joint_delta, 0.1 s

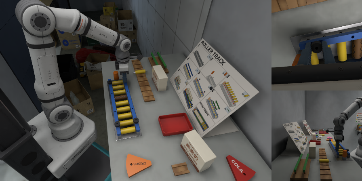R joints 18 4 124 0 53 -147, 424 -116 69, 0 0 -100, -77 -63 0, 23. Torso joints 360. Base. Camera -152 -588 683, 60 41 -69, 56 -83 -1

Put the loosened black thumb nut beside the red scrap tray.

R502488489500523533491 B500500500
